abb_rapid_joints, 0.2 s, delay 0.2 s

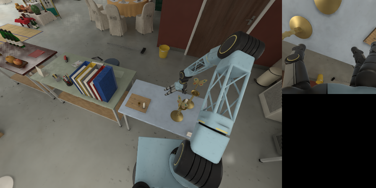R joints 25 57 19 100 -37 27 -76, 730 -123 209, 5 0 -100, -9 100 0, 151, tips 0 -89 177, 30 125 156, 0 86 179, -30 125 157. Torso joints 731. Base. Camera 13 208 1133, 59 4 -81, 7 -100 0
MoveAbsJ [25.1,56.8,19.4,100.0,-36.7,26.5,-76.3], vmax, fine, tool0;
g_MoveTo 151.2;
Set_thumb [0.0,-88.6,176.6];
Set_index [30.3,124.8,156.5];
Set_middle [0.0,85.9,178.6];
Set_ring [-30.3,124.9,156.8];
Set_torso [730.9];
Set_base [0.0,0.0,0.0];

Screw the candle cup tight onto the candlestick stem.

MoveAbsJ [19.3,56.4,18.3,102.4,-38.0,24.8,-73.4], vmax, fine, tool0;
g_MoveTo 122.2;
Set_thumb [0.0,-73.9,176.0];
Set_index [30.3,123.9,156.9];
Set_middle [0.0,69.2,178.2];
Set_ring [-30.3,124.9,157.0];
